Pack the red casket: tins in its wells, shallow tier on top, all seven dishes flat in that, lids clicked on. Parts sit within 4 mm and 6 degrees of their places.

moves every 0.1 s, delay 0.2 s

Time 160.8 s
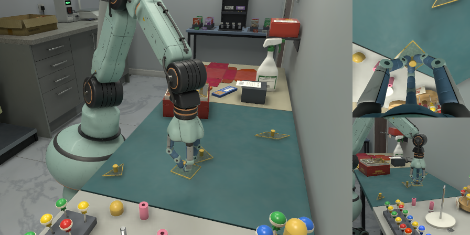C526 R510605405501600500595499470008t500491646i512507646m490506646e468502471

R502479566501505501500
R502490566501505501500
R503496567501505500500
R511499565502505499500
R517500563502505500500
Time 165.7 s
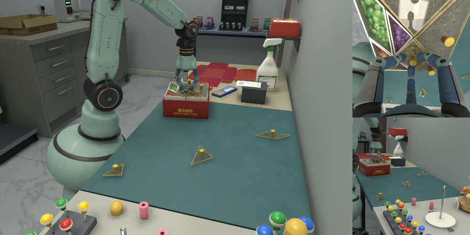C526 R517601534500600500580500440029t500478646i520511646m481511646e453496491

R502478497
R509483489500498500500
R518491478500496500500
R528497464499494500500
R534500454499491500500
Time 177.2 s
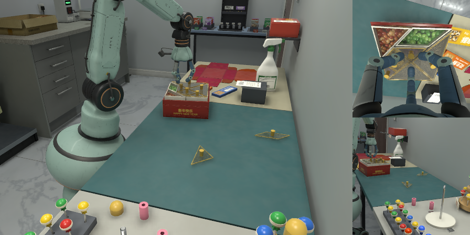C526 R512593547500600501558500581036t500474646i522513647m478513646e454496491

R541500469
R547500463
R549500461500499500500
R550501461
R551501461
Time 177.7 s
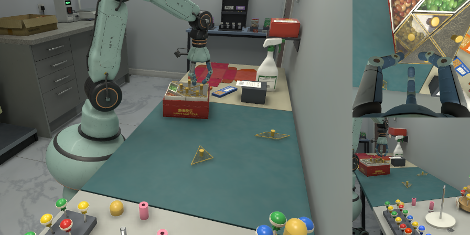C526 R531591531499600502558499581036t500474646i522513647m478513646e458497493

R551501461
R550501461
R550501461499499499500
R551504461
R551513462
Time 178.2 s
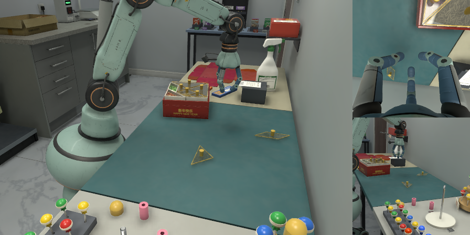C526 R558592509499600502557499582036t500474646i522513647m478513646e474502495

R551523462
R550533462499499499500
R549541463
R543542468
R535537474
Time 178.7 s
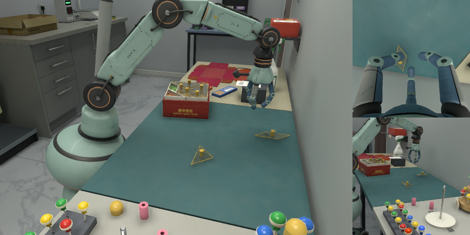C526 R585603487499600501556499583036t500474646i522513647m478513646e498518491

R522525484
R511514492500500499500
R504506498
R501502500
hold
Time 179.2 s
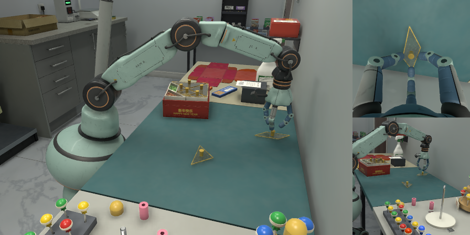C526 R597616477499600501556499583036t500474646i522513647m478513646e513535485

hold
R500503500t500504500i495497500m504498500
R500507500
R500512500500499499500t500504500m504498500
R500515501t500504500i495497499m504498500
R500513501t500504500i495497500m504498500
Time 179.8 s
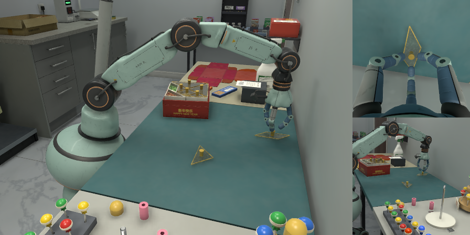C526 R598618477500600501556499583030t500477646i519511647m480512646e513535485

R500509500t500504500m504498500
R500505500t500504500i496497500m504497500
R500503500t500504500i495497500m504497500
R500502500t500504500i495497500m504497500
Rt500504500i495497500m504498500
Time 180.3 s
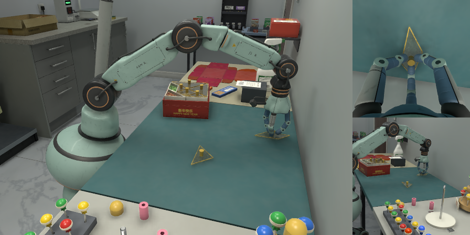C526 R598624477501600501555499583017t500483646i513508647m485509647e514536485

Rt500501500i498499499m502499499
R500501500t500505497i492495495m507496496
Rt500510495i486492491m513492492
Rt500512493i483490489m516491490
hold
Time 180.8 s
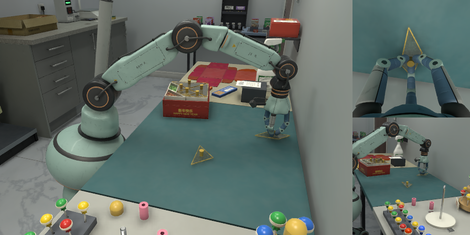C526 R598624477501600501555499583009t500486646i510505647m488506646e514536485

R500496500i485491490
R499490501500501500500
R493478505500503500500
R485465511500506500500
R473456521500511500500
R462453529500515501500
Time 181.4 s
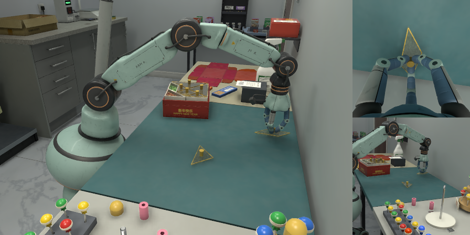C526 R596620478501600501557499582008t500487646i509505646m489506646e512534486

R453452536500518501500
R450456538500520501500
R449465539500521501500
R449477539500521501500
R449488540500521501500
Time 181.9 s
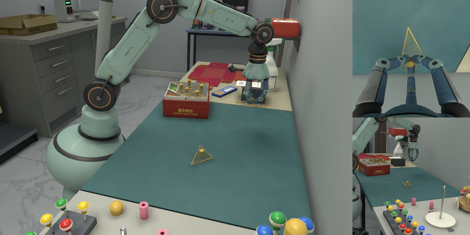C526 R576595494501600501578499563008t500487646i509505646m489506646e491512493

R448496540501521501500
R449500540501521501500
R449500540501521501500
R449500540501521501500
R448500540501521501500
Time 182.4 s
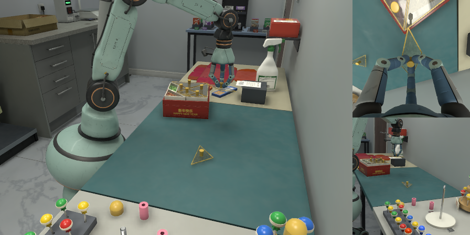C526 R549589517501600500596499528008t500487646i509505646m489506646e468500495

R449501540500521501500
R449501540500521501500
R450500540501521501500
R452500538501520501500
R459502532501517501500
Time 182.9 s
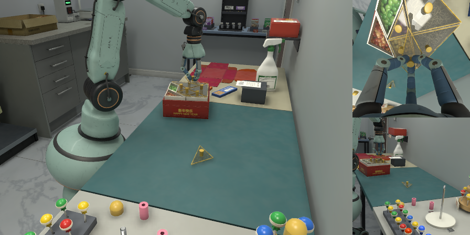C526 R522589539501600499599499489008t500487646i509505646m489506646e454496492

R469505525501513501500
R482513515501507501500
R492520507501503501500m515490490
R498518502
R499512500
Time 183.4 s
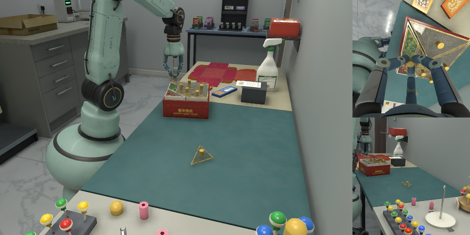C526 R503591554501600500593499463008t500487646i509505646m489506646e453496490

R500506500
R500502500
hold
hold
R500501500500500499500
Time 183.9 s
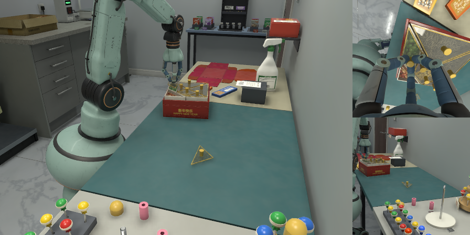C526 R502597555500600500592500462008t500487646i509505646m489506646e454496492

R501503501501499498500
R501505501
R501506500
R500507500
R500508500
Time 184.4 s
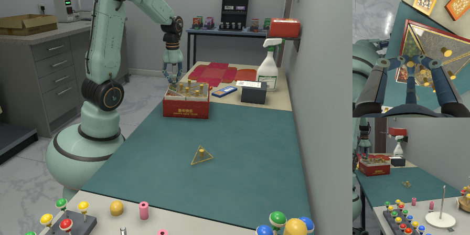C526 R502599555502600501593499463008t500487646i509505646m489506646e454496492

R500509500
R500509500
R500511500
R500513500
R500513500m515492492
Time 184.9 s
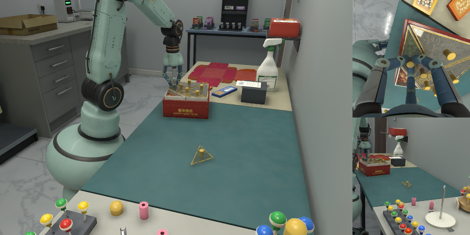C526 R503602555502600502593499462007t500487645i508504646m489506645e456496493

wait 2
R500505500t500506498i492496496m508496496
R500499500t500499500i499500500m501500500
R500497500t500498500i502501500m498501500
R500497500t500496500i503502500m497502500
Rt500496499i503502499m497502499
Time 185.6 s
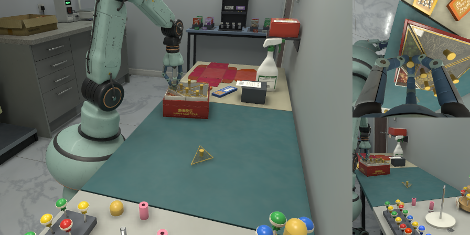C526 R503602555501600501593499462009t500486645i509505646m488506645e455496493

hold
Rt500499500i505503500m498501500
Rt500499501i505503501m497502501
R500499500t500494501i509505501m493504501
R500496500t500494501m494504501
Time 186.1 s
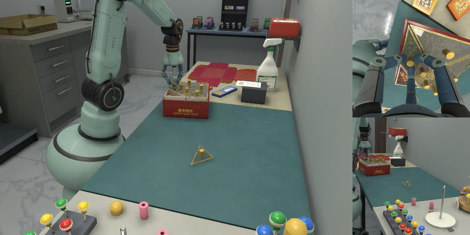C526 R503601555502600501593499462019t500481645i513508645m485508645e455496493

R500491500t500495501
R500483499
R501477497500499500500
R503482488500496500500
R506490476500493500500
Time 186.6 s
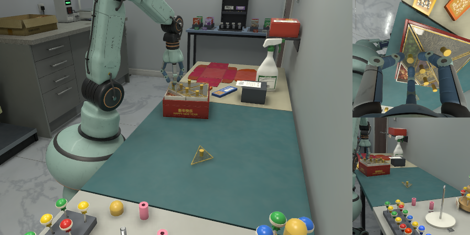C526 R503597555502600501593499463034t500475646i522513646m478512646e454496491

R509496461500489500500
R512499448499485500500
R514500440499483500500
R514501438499482500500
R514501437498482500500
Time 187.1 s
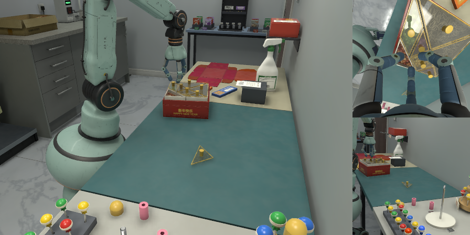C526 R506591538501600502598499478035t500475646i522513646m478513646e445495484

R515501436498482500500
R515501436498482500500
R515500437498482499500
R515501436498482499500
R515504437498482500500
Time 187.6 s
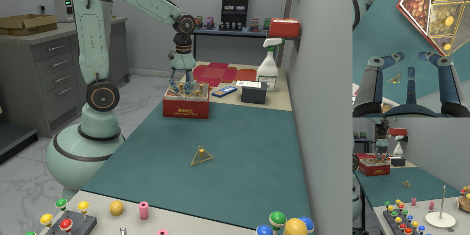C526 R513592504501600503599499512035t500475646i522513646m478513646e434494487

R515512437498482501500
R516522437498481500500
R515533437499482500500
R515540439499483500500
R513540447498485500500
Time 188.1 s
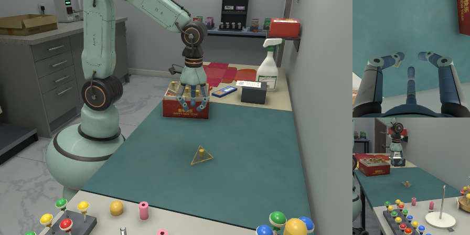C526 R521596470501600502589498545035t500475646i522513646m478513646e446495493

R510536458498488499500
R506525474499492499500
R503514487499496500500
R502506495
hold
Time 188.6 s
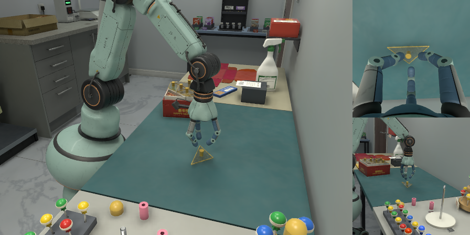C526 R526615444501600502576498565035t500475646i522513646m478513646e468500483

hold
hold
R499503500t500504500i496498500m503498500
R499507500499500499500
R500512500t500504500m503498500
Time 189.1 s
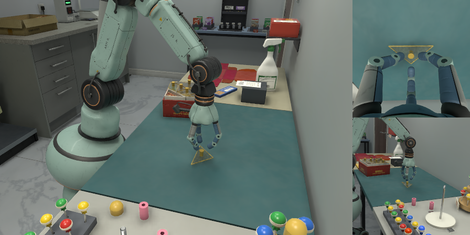C526 R526616443500600501575499566035t500475646i522513646m478513646e469501482

R500515501t500504500i496498500m503498500
R500514500t500504500i496498500m503498500
R500510500t500504500i496498500m503498500
R500505500t500504500i496498500m503498500
R500503500t500504500i496498500m504498500
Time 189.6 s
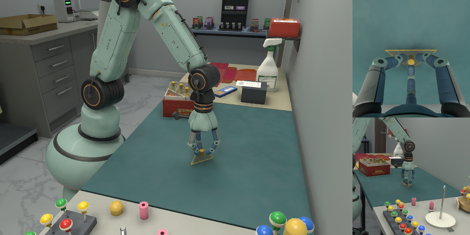C526 R526623443501600500575499566022t500482646i516509646m483510646e472502481

Rt500504500i496498500
R500501500t500504500i496497500m504498500
Rt500504500i496497500m504498500
Rt500501500i499499500m500501500
Rt500504497i494496496m506497496
R500501500t500509495i488493492m512493493
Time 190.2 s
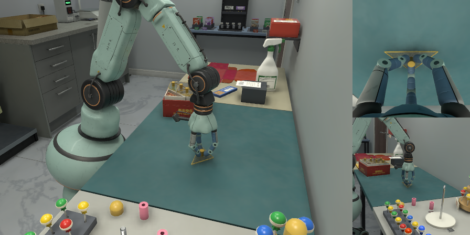C526 R526624443501600500575499566011t500487647i511507647m487507647e473502480

Rt500511494i486492491m513492492
Rt500508496i490494494m510494495
R500498500i490494494
R500495500t500508496i489494494m511494494
R499485504500503500500
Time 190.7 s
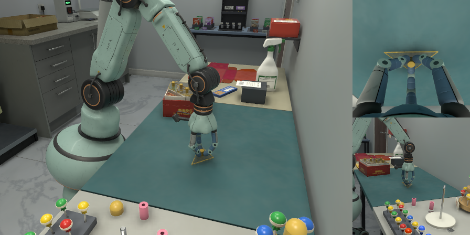C526 R526624443501600500575499566009t500488646i510506646m488507646e473502480

R496473512500508500500t500509496
R493462524500517500500i488493493
R488457539500527500500t500509495m512493493
R485457550500535501500t500510494i486492491m513492492
R482459557501540501500t500511494i485491490m515491491
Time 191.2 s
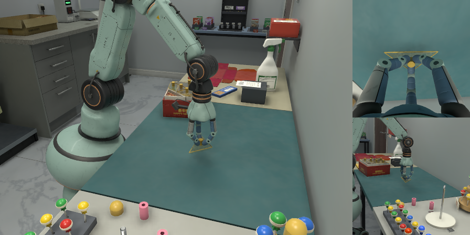C526 R525613449501600500583499555009t500488646i510506646m488507646e464499486

R482468559501543500500
R481481559501543500500i485492491
R482491560501543500500
R483497561502543500500
R482500561502543500500
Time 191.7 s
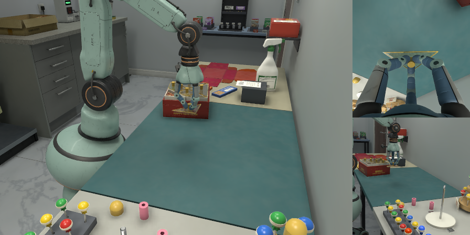C526 R516595479501600499599499485008t500489646i510506646m488506645e438494494

R482500561502543500500
R482501561502543500500
R482501560502542500500
R484501554502538500500
R487503544501531500500
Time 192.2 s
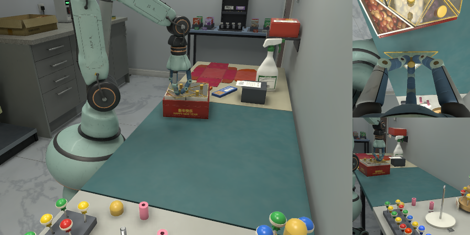C526 R507594512501600499558498419008t500489646i510506646m488506645e433494483

R491506531501522501500
R495509517502511501500
R498508507502504500500
hold
R500501501
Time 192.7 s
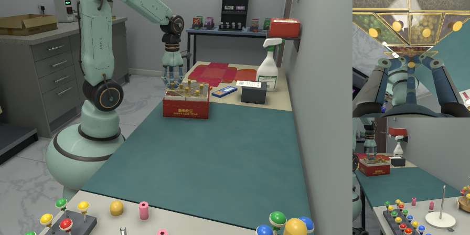C526 R501596532500600499512499401008t500489646i510506646m488506645e442495482

hold
hold
R500502500500501500500
R501504500500502501500
R501505500
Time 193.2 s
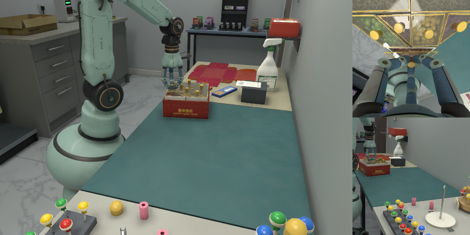C526 R501597533500600500511500401008t500489646i510506646m488506645e442495482

R501506501
R500507500499500500500
R500508500
R500509500
R500509500
